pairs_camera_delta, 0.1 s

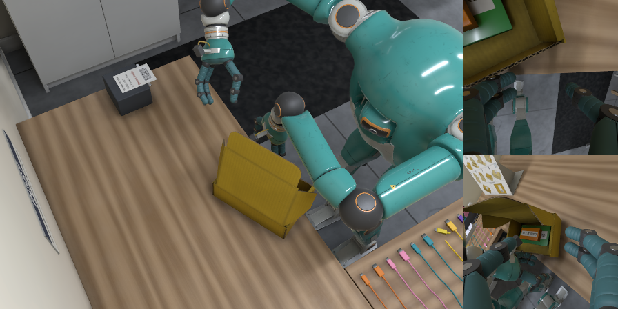R -29 -145 1227, 6 99 12, -82 -2 58, 65, tips 0 -42 145, 12 40 147, -12 40 147. L 93 -29 1374, -20 37 91, -47 -85 24, 65, tips 0 42 146, 12 -41 146, -12 -40 147. Base. Camera 1199, 2 -54 -84

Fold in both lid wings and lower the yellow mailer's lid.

R: position x=+0 y=+0 z=+0 grip=+1 thumb thumb_x=+0 thumb_y=+0 thumb_z=+0 index index_x=+0 index_y=+0 index_z=+0 middle middle_x=+0 middle_y=+1 middle_z=+0 | L: position x=+9 y=-1 z=+1 grip=+1 thumb thumb_x=+0 thumb_y=+0 thumb_z=+0 index index_x=+0 index_y=-1 index_z=+0 middle middle_x=+0 middle_y=+0 middle_z=+1 | base forward=+0 left=+0 turn_left=+0.0
